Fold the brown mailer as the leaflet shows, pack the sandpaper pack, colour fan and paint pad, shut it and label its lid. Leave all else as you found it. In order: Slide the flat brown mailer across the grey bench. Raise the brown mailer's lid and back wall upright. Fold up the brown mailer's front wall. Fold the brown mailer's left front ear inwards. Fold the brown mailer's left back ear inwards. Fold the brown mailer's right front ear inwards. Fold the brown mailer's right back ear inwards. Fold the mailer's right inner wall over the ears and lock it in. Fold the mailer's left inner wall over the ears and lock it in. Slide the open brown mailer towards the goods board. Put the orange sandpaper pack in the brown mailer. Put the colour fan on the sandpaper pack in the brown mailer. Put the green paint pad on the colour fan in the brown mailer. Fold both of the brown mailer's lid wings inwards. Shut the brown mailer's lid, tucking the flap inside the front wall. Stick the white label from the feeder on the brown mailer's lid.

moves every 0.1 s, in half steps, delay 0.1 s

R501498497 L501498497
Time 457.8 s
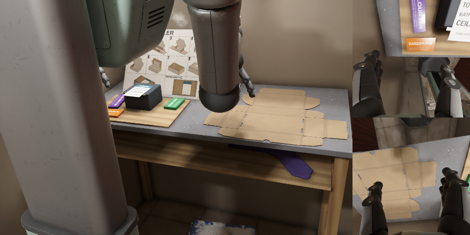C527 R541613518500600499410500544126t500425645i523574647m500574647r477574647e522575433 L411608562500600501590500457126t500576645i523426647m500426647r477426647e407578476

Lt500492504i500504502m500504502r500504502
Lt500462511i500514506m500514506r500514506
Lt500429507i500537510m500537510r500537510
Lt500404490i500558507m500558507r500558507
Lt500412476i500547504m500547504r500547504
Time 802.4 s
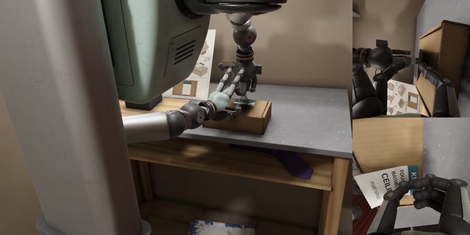C527 R555628531500600504542496591000t500502643i523511608m500511608r477511608e549527460 L544617514568515572493599486026t500525645i523397629m500481647r477398630e428594428

Rt500498503 Lt500497499
R501514497
R500516496t500497504
Rt500496504
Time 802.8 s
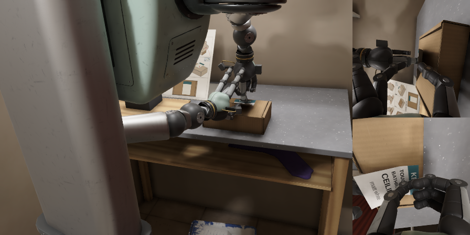C527 R555628531500600504542496591000t500503643i523511608m500511608r477511608e549527460 L544617514568515572493599486025t500524645i523397629m500481647r477398630e429594428

R500518496t500494505
L499500498
R500518496t500492506 L499500494
L497500490
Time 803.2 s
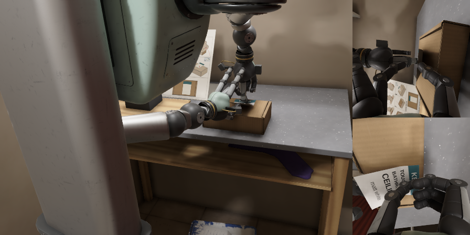C527 R555628531501600504542496591000t500504643i523511608m500511608r477511608e550527460 L544617514568515572493599486025t500524645i523397629m500481647r477398630e429594428

Rt500491506 L496498489t500497499
Rt500490506 L496498489
Rt500490506 L495498487
Rt500489506 L494498485t500494498
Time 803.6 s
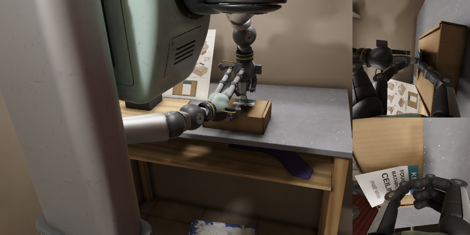C527 R555627531501600504542496591000t500503643i523511608m500511608r477511608e550527460 L544617513568514572493599486027t500526646i523397629m500481647r477398630e428594427

Rt500489507 L494498482
Rt500489507 L495498484t500492497
Rt500489507
Rt500488507 L496500498t500498500
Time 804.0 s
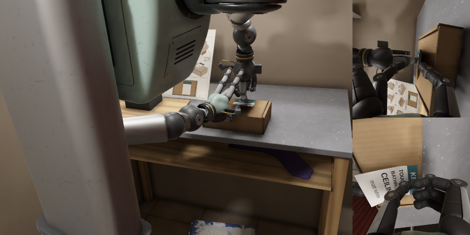C527 R555627532501600504542496591000t500502644i523511608m500511608r477511608e550527460 L543616510568514572493599487025t500523645i523397629m500481647r477398630e427593426

hold
Lt500500501
Rt500486507
hold
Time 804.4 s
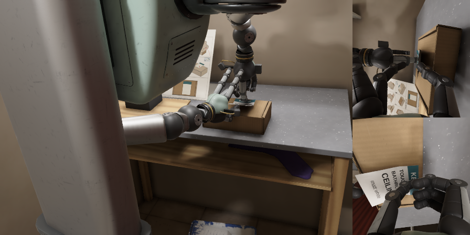C527 R555627531501600505541496591000t500503644i523511608m500511608r477511608e550527460 L543616510568515572493599486023t500521645i523397629m500481647r477398630e426593426

Rt500485507 L501502502
hold
Rt500484507
hold
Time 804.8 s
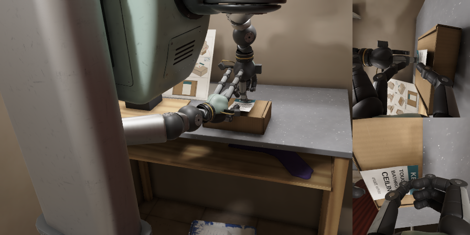C527 R555627532501600505541495591000t500503644i523511608m500511608r477511608e550527460 L543617510568515572493599486022t500521645i523397629m500481647r477398630e427593426

Rt500483507
Rt500483507 L497498499t500502500m500498500
Rt500483507 L482490490t500506500m500495500
R497520490t500483507 L465484481t500509500m500491500
R497508490t500483507 L445478482t500511500m500489500
R497494488 L430474493t500512500m500488500
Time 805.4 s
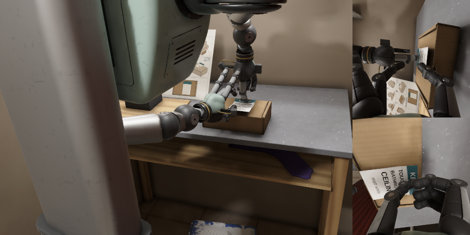C527 R555627532501600505541495591000t500501644i523511608m500511608r477511608e550527460 L539615508568515572493599486030t500525645i523397629m500477647r477398630e422592424

R492488475t500483507 L415474506t500512500m500488500
R485486463 L410476517t500512500m500489500
R484496461 L406474521
R485508467t500507497e530496487 L408474522
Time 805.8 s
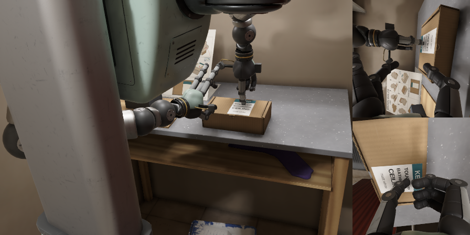C527 R554625528500600504541496591006t500487651i523511608m500511608r477511608e560523458 L521610509568515572493599486056t500537645i523397629m500463647r477398630e406589422

R490516480t500512495 L410478521
R496522489t500506498 L417480521499498498500
R498520497t500507497 L434484518
R502518499t500507497 L457490514
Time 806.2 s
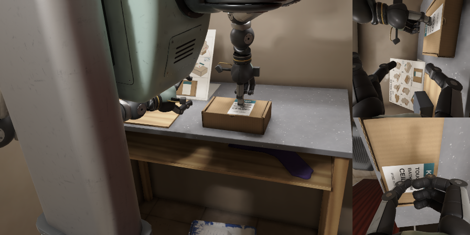C527 R551626523500600504541496591000t500495647i523511608m500511608r477511608e565523456 L502604514568515572493599486065t500542645i523397629m500459647r477398630e388581424

Rt500507497 L479496508
Rt500506498
Rt500504499
hold
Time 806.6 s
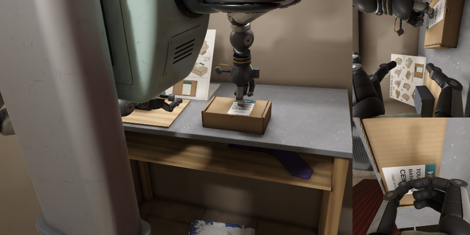C527 R551628523500600504541497591000t500503643i523511608m500511608r477511608e564524456 L496603516568515572494599486065t500543645i523397629m500459647r477398630e383578425

Rt500500501
Rt500499502
Rt500498503 L500500496
Rt500496503
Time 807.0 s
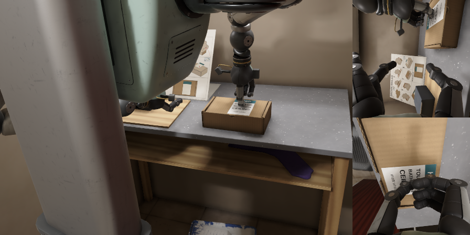C527 R551628523500600504541496591000t500505642i523511608m500511608r477511608e564524455 L496603516568515572494599486065t500543645i523397629m500459647r477398630e383578425

Rt500495504 L500498496
R502508499t500494504 L501498497
Rt500493505
Rt500492505
R501504497t500491505
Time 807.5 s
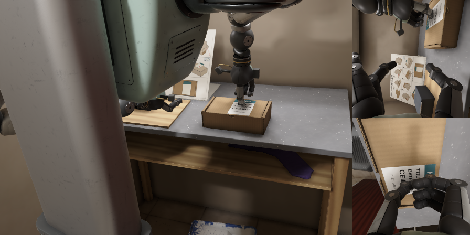C527 R551628524500600504541496591000t500505643i523511608m500511608r477511608e564524456 L496603515568515572494599486065t500543645i523397629m500459647r477398630e383578425

R502496496t500491505
R497488488t500490505
R490482476t500491504
R489488469t500495502
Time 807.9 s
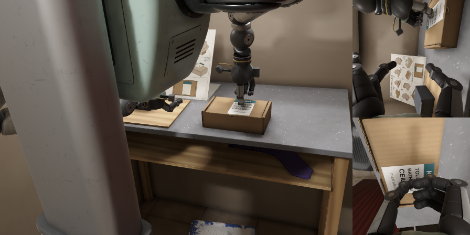C527 R551627523500600504541496591000t500499646i523511608m500511608r477511608e566523455 L496603516568515572494599486065t500543645i523397629m500459647r477398630e383578425

R489502469t500502499
R490514476t500505497
R495518487
R499518494
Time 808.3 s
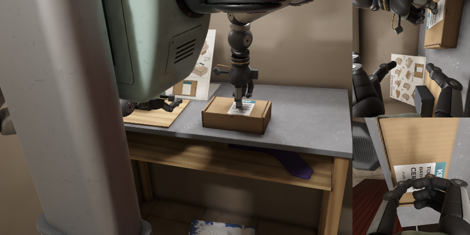C527 R549627517500600504541496591000t500497647i523511608m500511608r477511608e571523452 L496603515568515572494599486065t500543645i523397629m500459647r477398630e383578425

R501516497
R503508501t500500501
R502498503
R500488496
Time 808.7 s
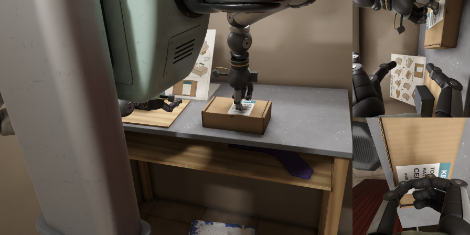C527 R548628516500600504541496591000t500501644i523511608m500511608r477511608e571524452 L496603515568515572494599486065t500543645i523397629m500459647r477398630e383578425

R492484479
R488488468
R487500466
R490512476e508506493
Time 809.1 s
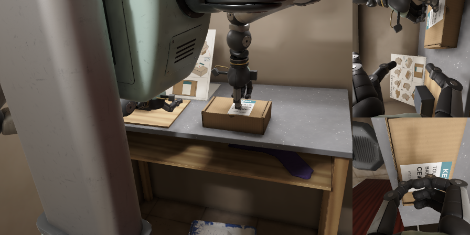C527 R547626514500600504541496591000t500500645i523511608m500511608r477511608e575523450 L496603516568515572494599486065t500543645i523397629m500459647r477398630e383578425

R495520487e498506501
R499518494
R501514497
Rt500497502
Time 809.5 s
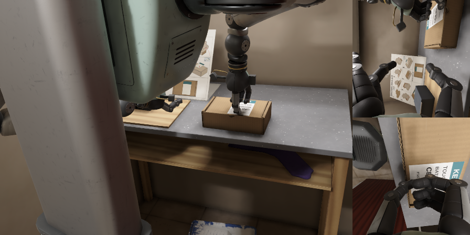C527 R545628510500600504541496591000t500502644i523511608m500511608r477511608e576523449 L496603515568515572494599486065t500543645i523397629m500459647r477398630e383578425

hold
R501512502t500496503
Rt500495503
hold
R502500499t500494504
R502480499
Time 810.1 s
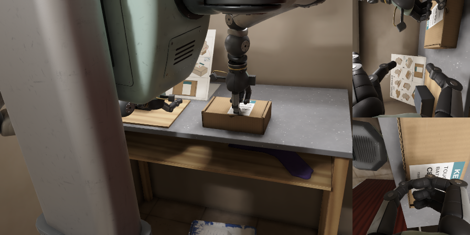C527 R545628510501600504541496591000t500502643i523511608m500511608r477511608e575524449 L496603515568515572494599486065t500543645i523397629m500459647r477398630e383578425

R507456489t500494504
R516436472t500499501
R525434452t500502499
R535438442
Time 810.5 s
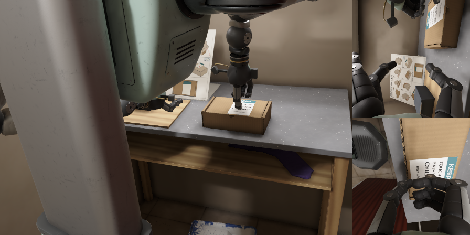C527 R547620508500600504541496591000t500497647i523511608m500511608r477511608e581519447 L496603516568515572494599486065t500543645i523397629m500459647r477398630e383578425

R540444439e556464450
R539448440e550462451
R532456448498500501500e540462458
R522466463e526460470
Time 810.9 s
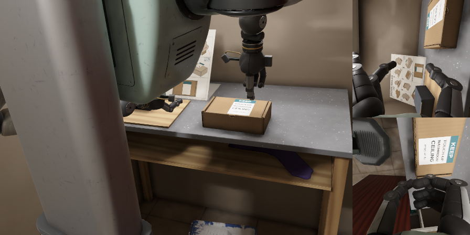C527 R555607495500600505541496591000t500499646i523511608m500511608r477511608e593511435 L496603515568515572494599486065t500543645i523397629m500459647r477398630e383578425

R513480476e511472484
Re502484496
hold
hold
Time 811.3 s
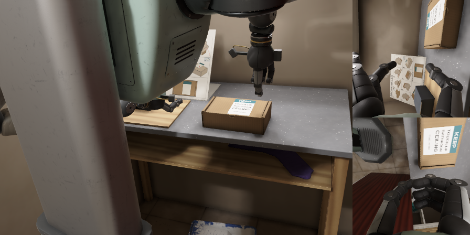C527 R559603490500600504541496591000t500499646i523511608m500511608r477511608e597505431 L496603515568515572494599486065t500543645i523397629m500459647r477398630e383578425

hold
hold
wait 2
R500498500
hold
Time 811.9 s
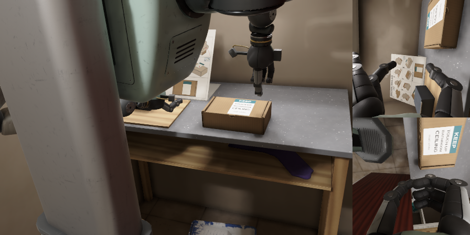C527 R559603490500600504541496591000t500499646i523511608m500511608r477511608e597504431 L496603515568515572494599486065t500543645i523397629m500459647r477398630e383578425

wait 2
Rt500497501i500501504m500501504r500501504
Rt500479506i500510521m500510521r500510521
Rt500457507i500534537m500534537r500533537
Rt500437501i500550534m500550534r500550534
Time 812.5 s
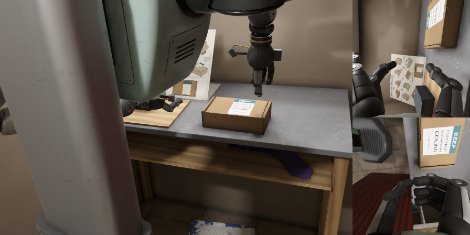C527 R559603490500600504541496591007t500491649i523515621m500515621r477515621e597504431 L496603515568515572494599486065t500543645i523397629m500459647r477398630e383578425

Rt500445496i500553518m500553518r500553518
Rt500460493m500534503r500534503
Rt500477493
Ri500505499m500505499r500505499
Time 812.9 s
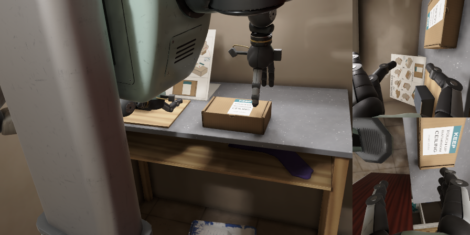C527 R559603490500600504541496591121t500432648i523571647m500571648r477571648e597504431 L496603515568515572494599486065t500543645i523397629m500459647r477398630e383578425

hold
Rt500497499
hold
hold
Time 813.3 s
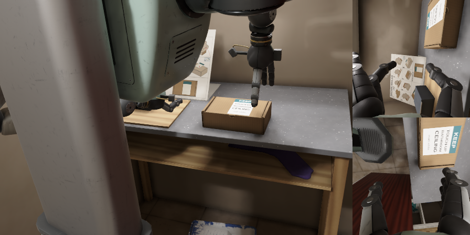C527 R559603490500600504541496591126t500425645i523574647m500574647r477574647e597504431 L496603515568515572494599486065t500543645i523397629m500459647r477398630e383578425

hold
hold
hold
hold
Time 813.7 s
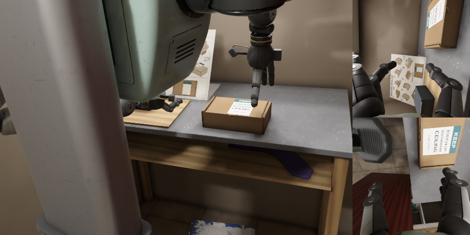C527 R559603490500600504541496591126t500424645i523574647m500574647r477574647e597504431 L496603515568515572494599486065t500543645i523397629m500459647r477398630e383578425

hold
hold
hold
hold
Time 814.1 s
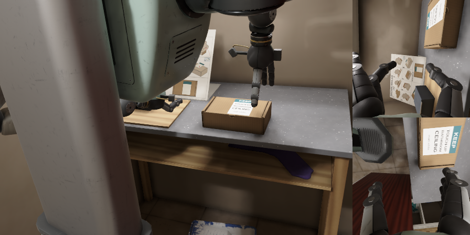C527 R559603490500600504541496591126t500424645i523574647m500574647r477574647e597504431 L496603515568515572494599486065t500543645i523397629m500459647r477398630e383578425

done
